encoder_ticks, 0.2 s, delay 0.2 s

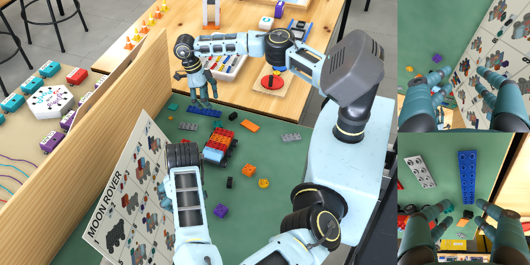R joints 92 36 -101 54 -77 103 -75, 529 -314 971, -36 0 -93, 4 -100 -1, 43, tips 18 -30 130, 19 29 130, -19 29 130, -19 -28 130. L joints 127 68 -108 129 -71 80 98, 390 188 1094, 16 -20 -97, 79 61 0, 43, tips 19 30 131, 19 -29 131, -19 -30 131, -19 30 131. Torso joints 717. Base. Camera 72 757 1973, 30 -64 -71, -92 -40 -3
3098,2459,901,2658,1175,3225,1195,43,18,-30,130,19,29,130,-19,29,130,-19,-28,130,3492,2824,819,3520,1235,2954,3159,43,19,30,131,19,-29,131,-19,-30,131,-19,30,131,717,0,0,2048

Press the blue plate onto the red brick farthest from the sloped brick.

3082,2449,893,2637,1153,3204,1138,50,18,-32,131,19,33,131,-19,33,131,-19,-33,131,3492,2825,819,3520,1235,2954,3158,43,19,30,131,19,-29,131,-19,-29,131,-19,31,131,717,0,0,2048
